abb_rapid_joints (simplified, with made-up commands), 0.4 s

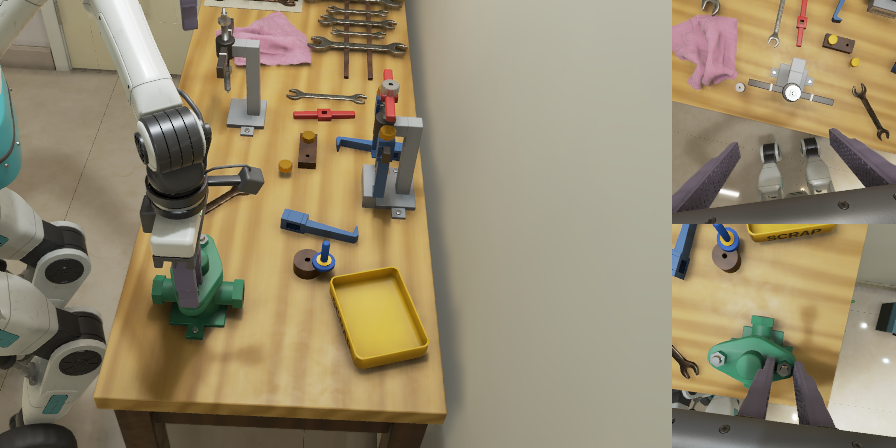R joints 134 -8 114 109 50 66 120, 331 -491 101, 0 0 -100, -37 -93 0, 27. L joints 126 7 -97 72 125 -98 66, 441 -4 237, 0 0 -100, 0 -100 0, 128. Torso joints 287. Base. Camera 249 -1085 863, 30 62 -73, 93 -36 7
T_ROB_R: MoveAbsJ [134.2,-7.7,113.9,108.6,49.8,65.6,119.5], v10, fine, tool0;
T_ROB_R: g_MoveTo 27.1;
T_ROB_L: MoveAbsJ [125.7,6.8,-97.3,72.0,124.7,-98.3,65.6], v10, fine, tool0;
T_ROB_L: g_MoveTo 128.0;
Set_torso [287.4];
Set_base [0.0,0.0,0.0];

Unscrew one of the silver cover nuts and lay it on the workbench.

T_ROB_R: g_MoveTo 0.1;
